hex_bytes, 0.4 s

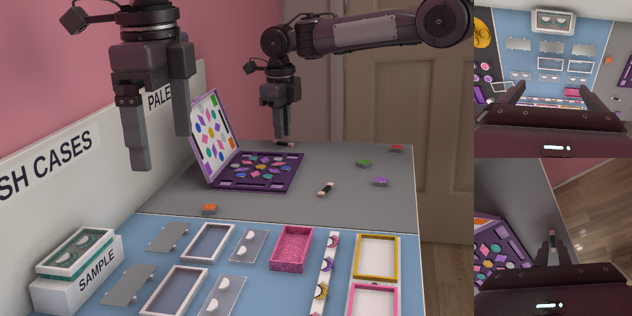R 81 357 1122, 0 100 0, 58 0 82, 18. L -99 183 566, 0 100 0, 29 0 96, 110. Base. Camera 391, -2 35 94, 100 7 0

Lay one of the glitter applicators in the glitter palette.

7FA802895800800800D6F800800800800800800000800800800
